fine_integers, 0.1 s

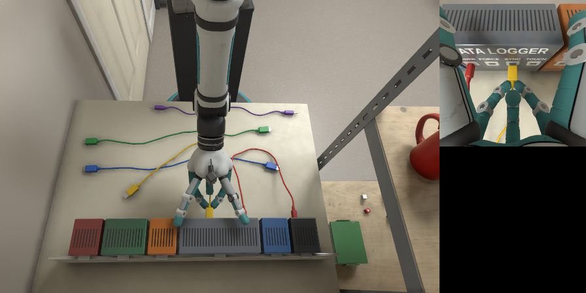R 598 -126 59, 68 -12 -72, -68 -47 -56, 88, tips 0 -125 123, 111 -36 129, 6 7 147, 13 -17 93, -9 -3 147. Base. Camera 768 -174 756, -41 13 -90, 19 98 6
59755,-12632,5929,-22663,14263,-10072,8752,0,-12475,12268,11148,-3643,12925,629,715,14675,1266,-1678,9325,-858,-349,14684,0,0,0

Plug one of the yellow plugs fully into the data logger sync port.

59851,-12651,5964,-22652,14254,-10091,8580,0,-12450,12247,11093,-3637,12987,-551,-416,13668,1264,-1670,9320,584,406,13666,11,-4,-1
